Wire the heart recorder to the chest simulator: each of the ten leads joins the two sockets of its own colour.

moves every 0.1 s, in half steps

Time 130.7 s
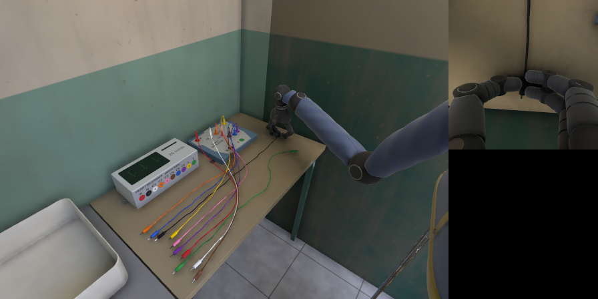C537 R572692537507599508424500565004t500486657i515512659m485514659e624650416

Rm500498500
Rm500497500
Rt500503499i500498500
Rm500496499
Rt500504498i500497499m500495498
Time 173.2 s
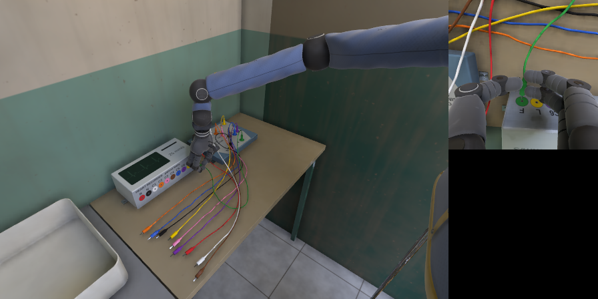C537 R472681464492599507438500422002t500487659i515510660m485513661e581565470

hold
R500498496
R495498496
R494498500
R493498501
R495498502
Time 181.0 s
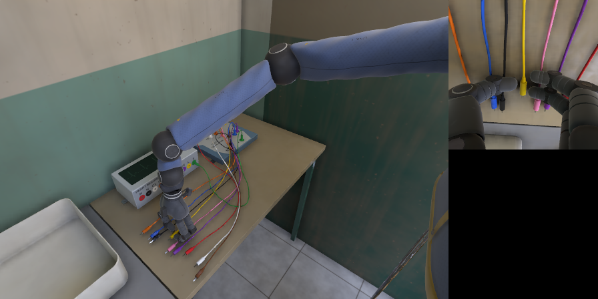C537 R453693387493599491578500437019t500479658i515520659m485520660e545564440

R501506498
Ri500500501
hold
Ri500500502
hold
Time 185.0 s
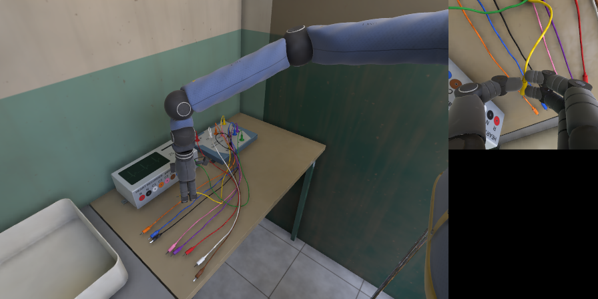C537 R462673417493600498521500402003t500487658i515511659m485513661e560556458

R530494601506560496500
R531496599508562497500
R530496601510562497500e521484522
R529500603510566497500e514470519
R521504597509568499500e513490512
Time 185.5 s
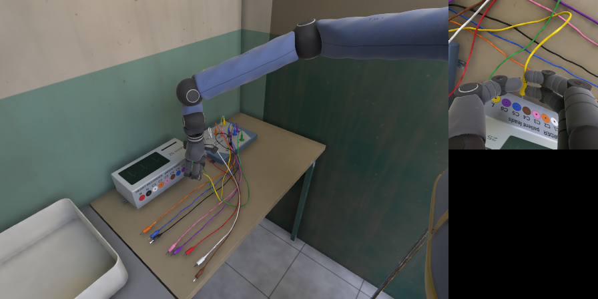C537 R471672446498600508461506408002t500487658i515511660m485513661e570553466

R504524575508562501500e500518496
R487542553507554503500
R476542533506534502500
R477534519504512502500
R487518505
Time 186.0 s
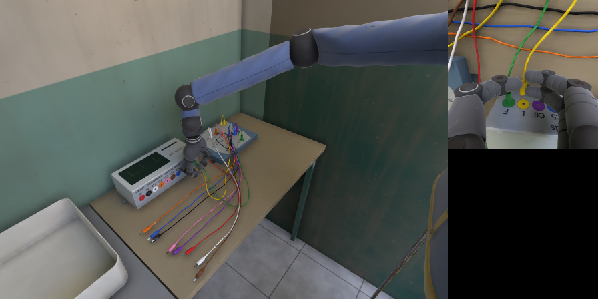C537 R467683458500599511433508426002t500487658i515511660m485513661e567559463

R496502500
Rt500510495i500494497
Rt500508496i500496498m500491496
Ri500496497
Ri500495497m500490495
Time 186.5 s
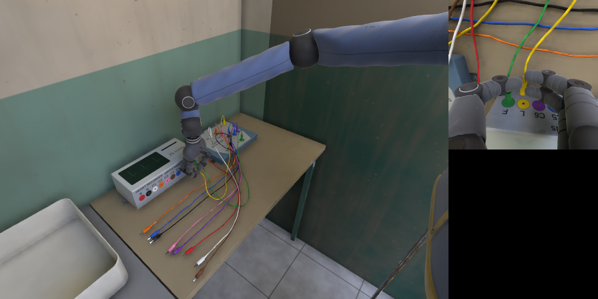C537 R467683458499599512433508426002t500487659i515511660m485514662e567559462

R500498496
R500498496
R500498496
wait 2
Rt500509495
R499494497502498501500t500510494i500493496m500489494
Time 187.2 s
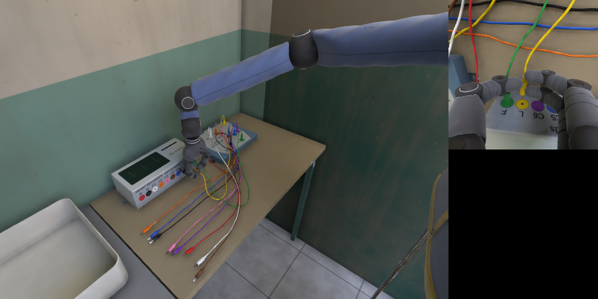C537 R467683458499599512433508426002t500487659i515511660m485514662e567560462

R498492499502494501500m500488494
R497492501502492501500
R497492501501494503500
R497494501501496503500
R496496505
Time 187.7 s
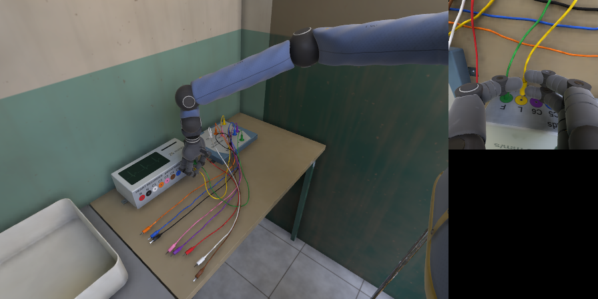C537 R466682459497599513437508422002t500487659i515511660m485513662e567559463

R494498504
R492498503
R492496503
R494496504
R494496504
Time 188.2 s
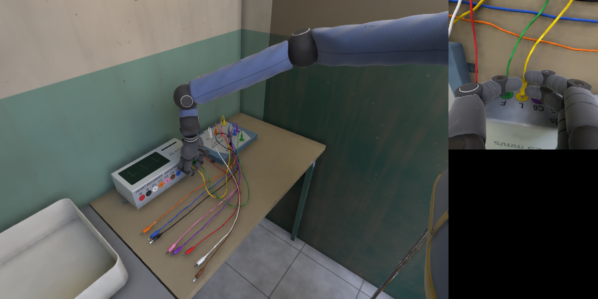C537 R464682461497599513437508423002t500487659i515511660m485513662e566559462

R491496505t500512492i500492495m500487493
R491496505t500513491i500491494m500486492
R491496507t500515490i500490494m500485491
R488496508
R487496510
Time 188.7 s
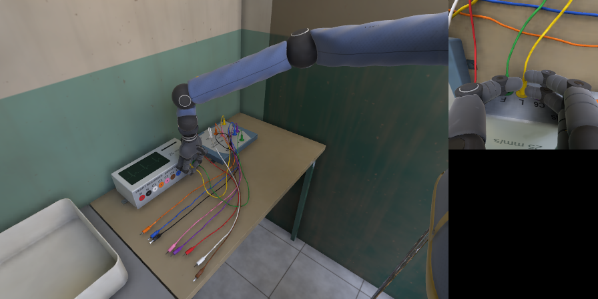C537 R462682462497599513437509423002t500487659i515511660m485513662e564559461

hold
R491496505
hold
R493496506500500500500
hold
hold
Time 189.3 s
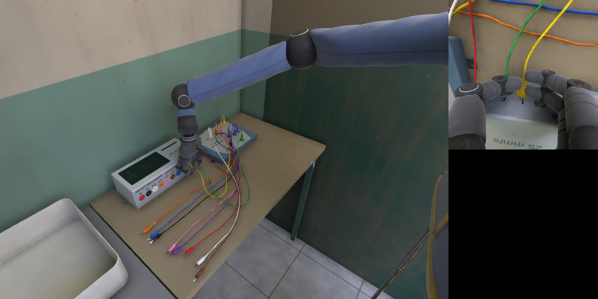C537 R462682462498599513437509423002t500487659i515511660m485513662e564559460

R494496504
R497496501
Rt500511492i500493495m500488493
Rt500503496i500499498m500496496
Rt500496499i500505500m500502498
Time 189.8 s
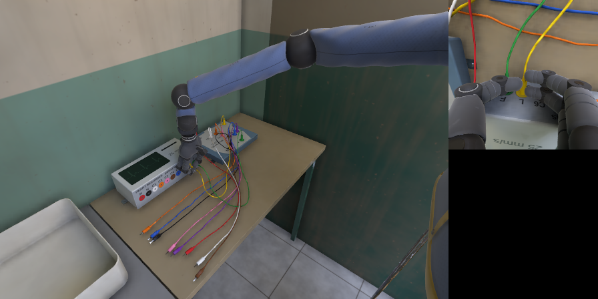C537 R462682462498599513437509423003t500487658i515511659m485513661e564559460

R497496501t500494500i500506501m500504499
Rt500494501i500506501
Rm500504500
Ri500501500
Rt500497501m500503500
R503478497
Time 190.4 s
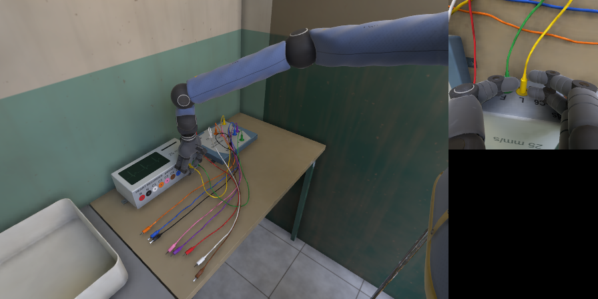C537 R461682463497599513437509423014t500482658i515517660m485518660e564559460

R504450495500498500500t500495501i500502500m500504500
R509428484500484500500t500497500i500503500m500502500
R513420469501464503500t500499500m500501500e521452528
R508434434500450504500m500499500e517458522
R501462397500442504500t500501500e505474509
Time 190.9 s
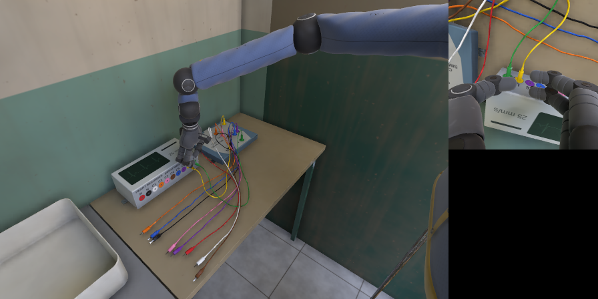C537 R463665456492599513457508410020t500478659i515520660m485521660e569548467

R493488374500442504500
R489498374500446504500
R487502374500450506500
R488502376499454508500
R490502377499456508500e476506479
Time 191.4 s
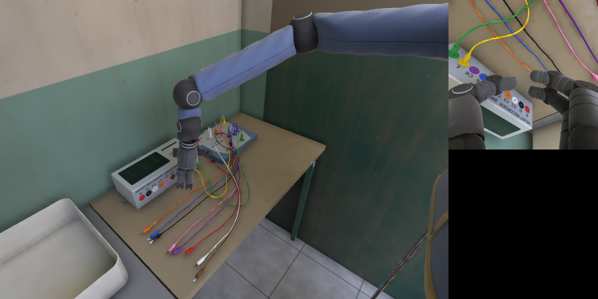C537 R459665422482598508505509401019t500478659i515520660m485520660e565548464

R489502374499454508500e471504475
R489502374500454511500e472512473
R489506374501452513500e474514474
R492510382503454514500
R494514389507454516500
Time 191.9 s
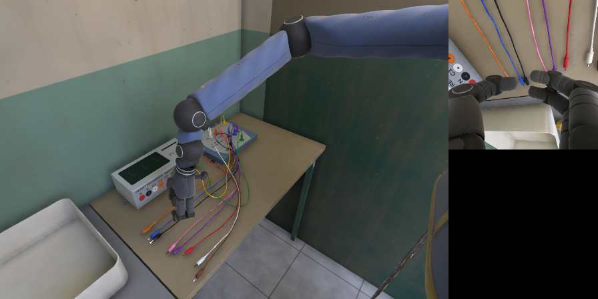C537 R455667389471596499546514412019t500478659i515520660m485520660e556549456

R495518403508460516500
R497520419509466515500
R498516436508472512500
R499512450506478511500e487508484
R500508468503486508500
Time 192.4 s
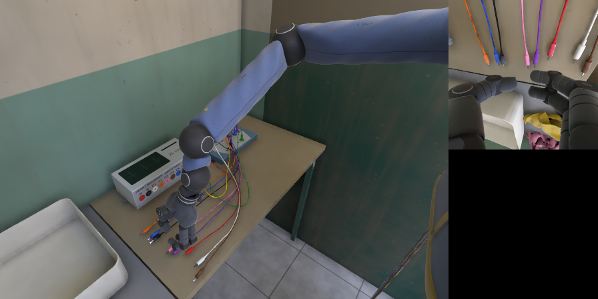C537 R453672368460592497568527432019t500478659i515520660m485520660e550553449

hold
hold
hold
hold
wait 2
R503498499
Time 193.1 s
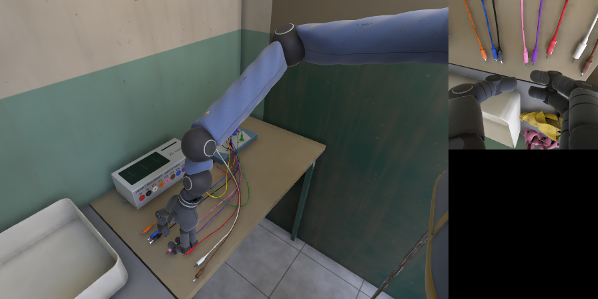C537 R453673367459591496569528434019t500479659i515520660m485520660e550553449

hold
hold
hold
R493514491499502487500
R489530485498504473500
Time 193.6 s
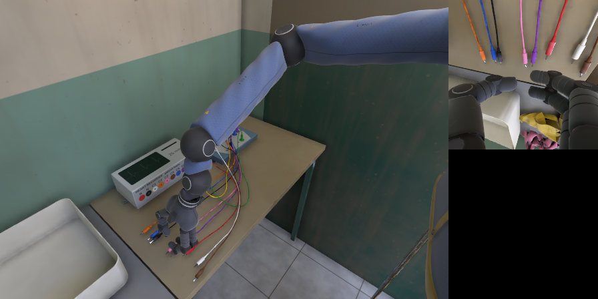C537 R453674367462592496570525433019t500479659i515520660m485520660e548554447

R484534481498504469500
R485534483498504469500
R487536484498504469500
R490536487497504471500
R492538488499504482500
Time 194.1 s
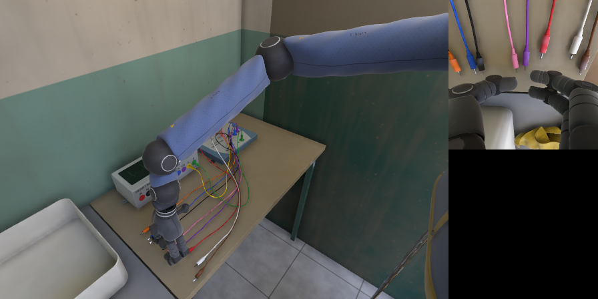C537 R450685363490599492571502430019t500479659i515520660m485520660e536558431

R496540490500502494500
R499534493
R501522498
R508510506
R516502513
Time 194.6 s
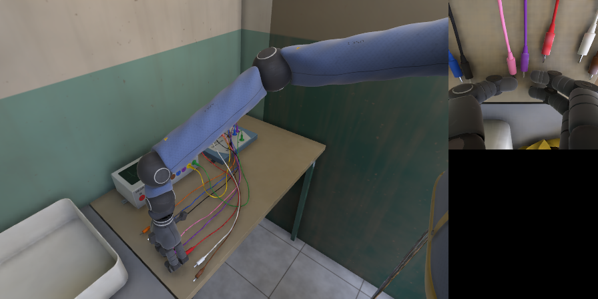C537 R450693363493599493571500429018t500479658i515520660m485520660e535563426

R520500519e511496520
R522500520
R522500520t500498501
R523502518t500498502
R522502520
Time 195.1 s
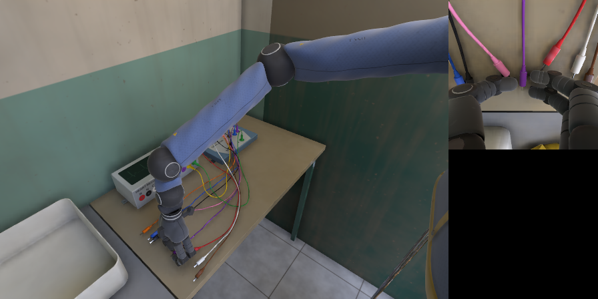C537 R455693368493599493571500429019t500479658i515520660m485520660e539562433

R522500520
R522500520
R520498519
R511494509
R500490500
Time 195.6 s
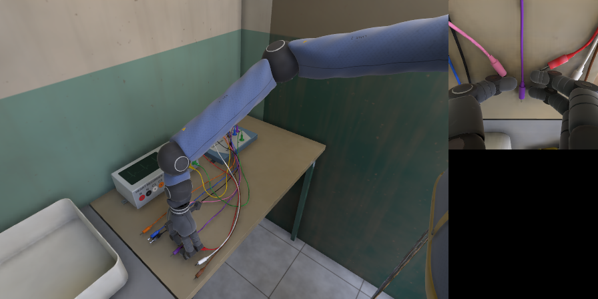C537 R460693373493599493571500429020t500478659i515520660m485520660e543562438

R491492490
R489500485t500500499
R494506489
R500506496t500501499
R501504498
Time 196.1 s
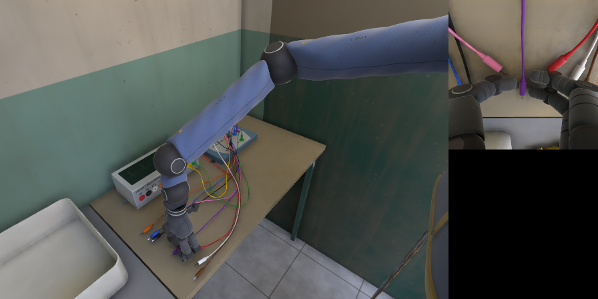C537 R458693371493599492571500429019t500478659i515520660m485520660e542562436

hold
hold
hold
R501500498502498501500t500503500i500498501m500497500
R501500498502496501500t500501500i500500501m500499500
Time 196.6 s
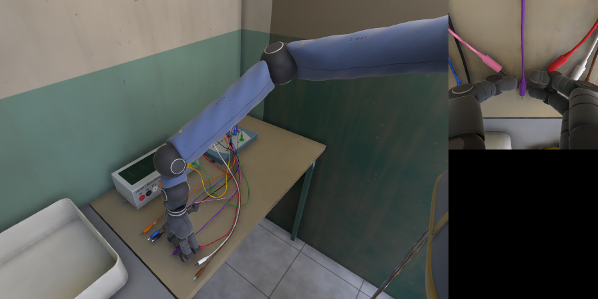C537 R458693371493600493571500430018t500479658i515519659m485519660e541562436

R501500498499496502500t500503499i500498500m500497499
Rt500506497i500496499m500496498
Rt500506497i500495498m500495498
Rt500505498i500495499m500496499
Rt500503499i500496499m500497499
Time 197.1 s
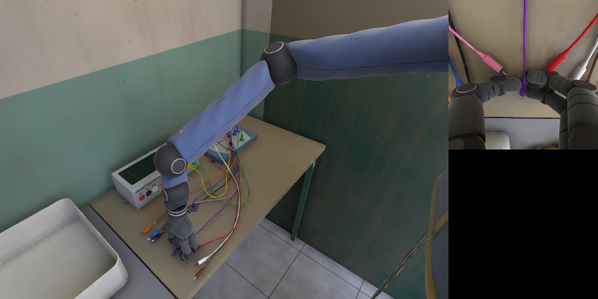C537 R458693371493599492572500431006t500486656i515514658m485514658e542562436

Rt500502500i500498500
Rm500498500
Rt500502500m500497500
Ri500499501
Rm500498500
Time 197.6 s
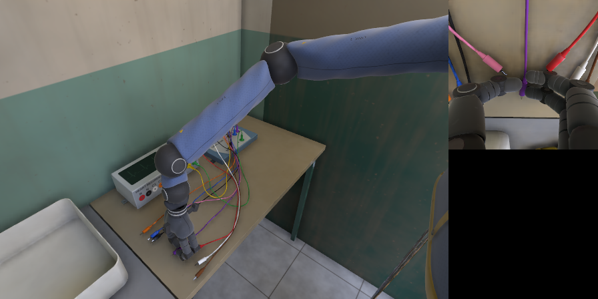C537 R458693371493599492572500431004t500486657i515513658m485514659e542562436

Rt500501500
Rt500502500i500499500m500497500
Rt500504499i500498500m500496499
R501498498t500505498i500497499
Ri500496499m500495498
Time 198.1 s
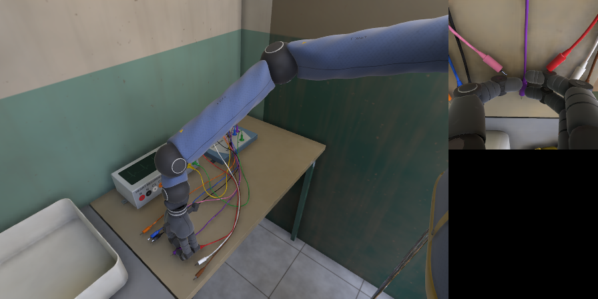C537 R458693371492599492572500431003t500487658i515512659m485513659e542562436

Ri500497499
Rt500504498
Rt500505498i500497499
Rt500504498i500498499
hold
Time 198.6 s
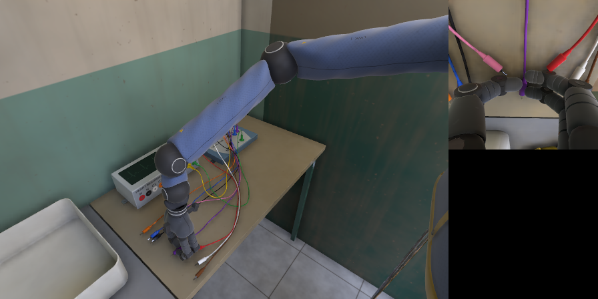C537 R458693371492599492572500431003t500487658i515511659m485513660e542562436

Rt500505497i500497499
Rt500505498
Rt500505497
R502498496t500507496i500495498m500493497
R502488496t500509495i500493497m500491496
R501472498t500507496i500496498m500493497
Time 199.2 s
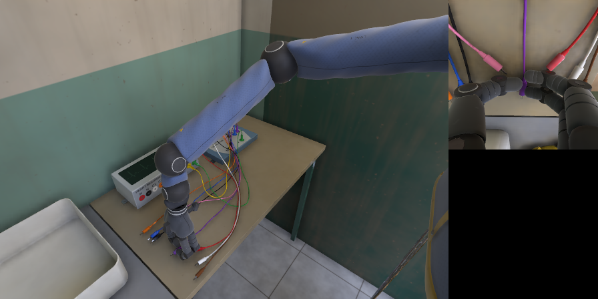C537 R458692371492599492572500431002t500487658i515511659m485513660e542562437

R501452498501504498500i500496498
R499436502499512497500e499464513
R502428522498526495500t500508496i500495498m500492497
R507430552499538493500
R512454587499548493500t500509495i500494497m500491496
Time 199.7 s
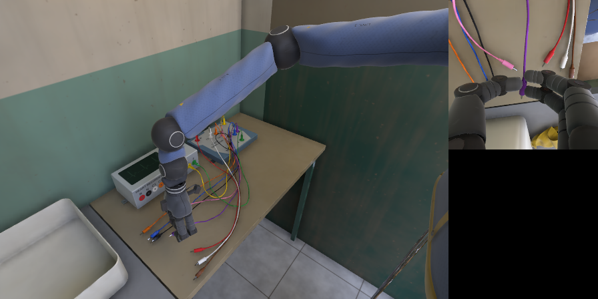C537 R459675379494600493555497416002t500487659i515511660m485513660e545553443

R513478611500554494500t500510494i500493496m500490495
R513490622505556493500t500511493i500492496
R513492620508556492500e535496536
R512494617509554495500e532494533
R513494620510554496500e533496531
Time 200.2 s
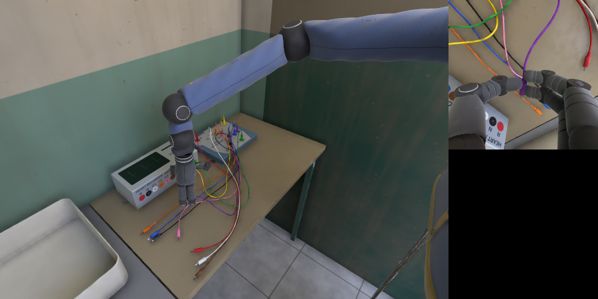C537 R464673413497600499505499400002t500487659i515510659m485513660e557552456

R515492621512554498500e530500527
R516494619512554498500e531500526
R513500616511558500500e527508520
R504508606512562503500e519512512
R491524581509562504500
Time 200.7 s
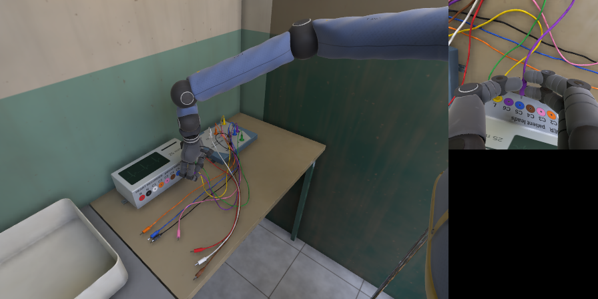C537 R467674445499600509451507413002t500487659i515510659m485513660e565552463

R478540549507552503500
R473542528506530502500
R476534516504510502500
R486518507
R498504499
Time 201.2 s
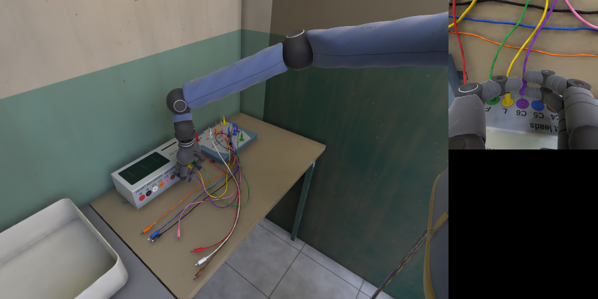C537 R462682452500599512434509425002t500487659i515510659m485513660e561559458

Rt500510494i500494496
Rt500508495i500495497m500492496
hold
hold
R500498496
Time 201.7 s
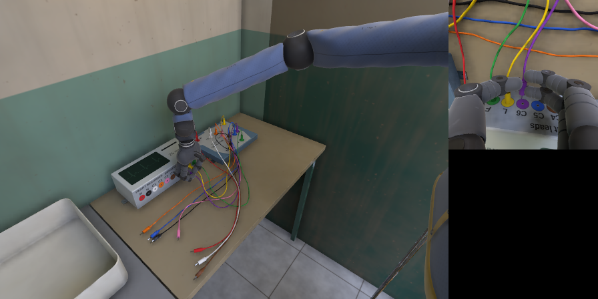C537 R462682452500599512435509425002t500487659i515510659m485513660e561559458

R500496496
R500496496
hold
hold
Rt500509495i500494497m500491496
R498498499500496500500t500510494m500490495
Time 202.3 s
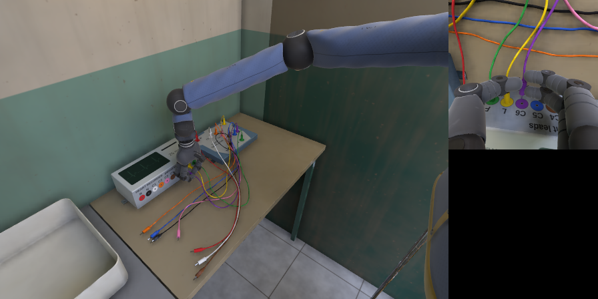C537 R462682452500599512435509425002t500487659i515510659m485513661e561559458

R495498502500492500500i500493496
R492496503500492500500
R492496503
R494496504
R494496504
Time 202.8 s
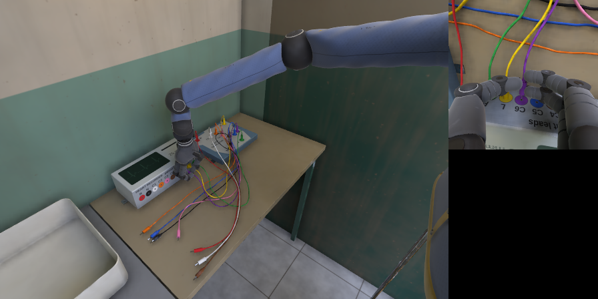C537 R460682454499599512438509422002t500487659i515510659m485513661e560559457

R491496505
R491498505
R491498505
R489498506t500512493i500492496m500489495
R489498506t500513492i500491495m500488494
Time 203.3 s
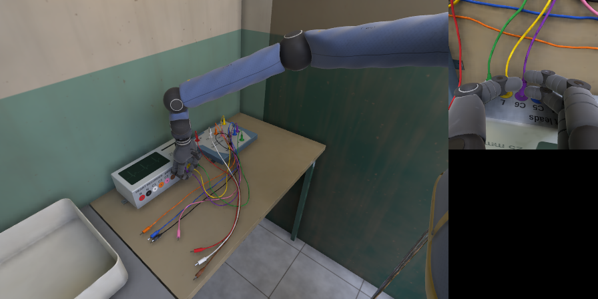C537 R458682455499599512438509422002t500487659i515510659m485513661e558559455

R488498508t500515491i500490494m500487493
R487498512
R486500514t500515490
Ri500489494m500486492
R501498498
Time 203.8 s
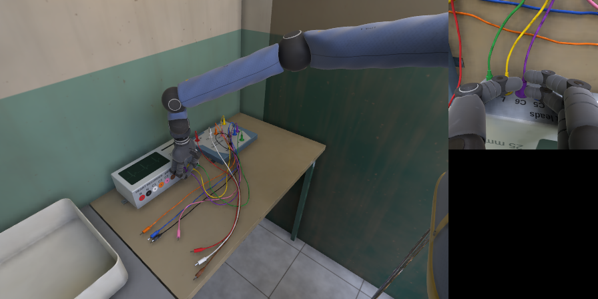C537 R457682456500599512438509422002t500487659i515510660m485513661e556559454

hold
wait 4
R499500497
hold
Rt500510493i500493496m500491495
Rt500501497i500501499m500498498
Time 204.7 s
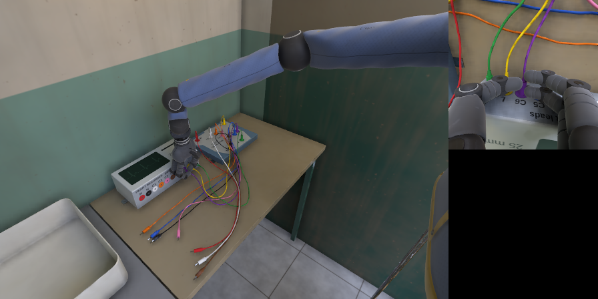C537 R457682456500599512438509422002t500487659i515510660m485513661e557559454

Rt500495499i500506500m500504499
Rt500494500i500507501m500505499
Rt500494501i500506501m500505500
Rm500502500
Rt500496501i500501500
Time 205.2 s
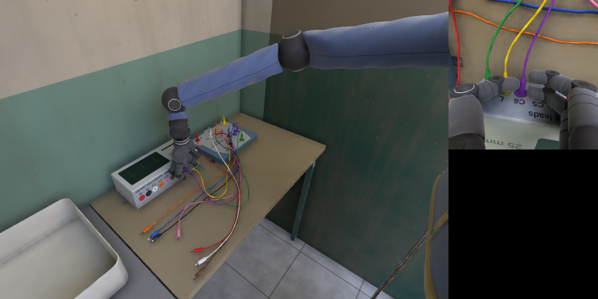C537 R456682456499599512438509422012t500482657i515517660m485517660e557559454

R504494500t500496502
R505472498t500496502
R505446493500496500500t500494502i500503500m500503500
R506424481500476500500t500498500
R507418462500454500500t500500499i500502500
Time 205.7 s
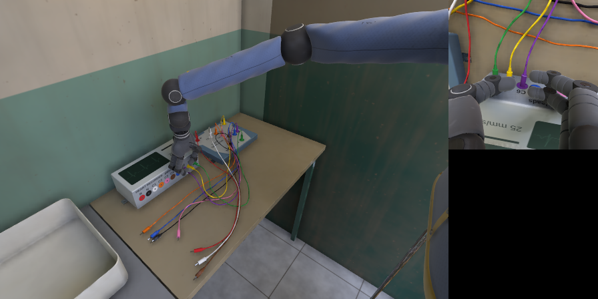C537 R457672455498599512444509417020t500476659i515519660m485519660e560553458

R492442430498442504500t500502499
R473470402496440505500e485482489
R461494389494442508500e479492483
R456500391495446513500
R461502395496450516500
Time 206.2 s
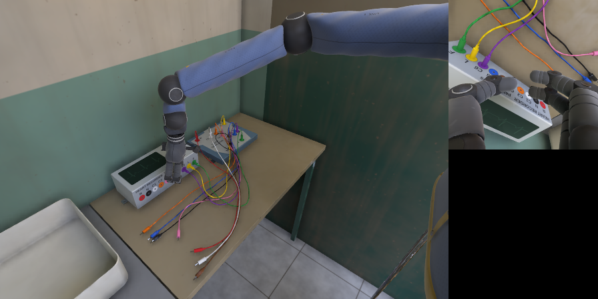C537 R449665431486599506494505400019t500478658i515520660m485520660e558547458

R462502393496450516500
R462504392497450514500
R460504393498450514500
R460510393502448516500e467508465
R464516399505446515500e466504462
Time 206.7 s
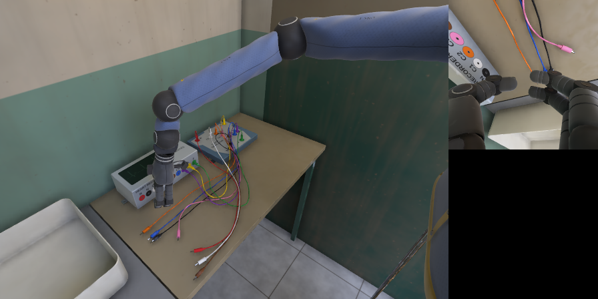C537 R437667402474596496541507409019t500478658i515520660m485520660e551549451

R469518407507448516500
R476518427507454516500
R483518441507460514500
R488514456506470511500
R493508475503484508500
